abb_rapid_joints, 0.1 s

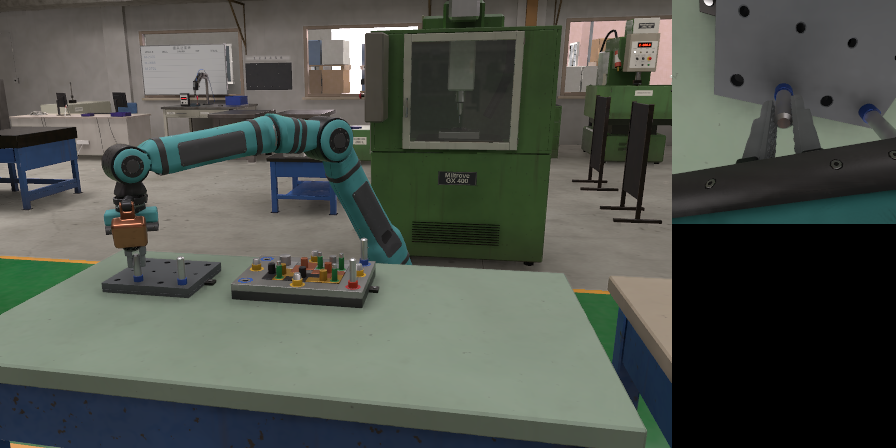R joints 30 25 71 0 84 -68, 791 -426 921, 0 0 -100, -61 80 0, 16. Camera 1772 459 1331, -90 -36 -26, -37 93 -1
MoveAbsJ [30.3,24.9,70.8,0.1,84.2,-67.6], vmax, fine, tool0;
g_MoveTo 16.0;

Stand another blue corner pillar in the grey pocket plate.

MoveAbsJ [30.3,24.5,68.9,0.1,86.6,-67.6], vmax, fine, tool0;
g_MoveTo 12.9;
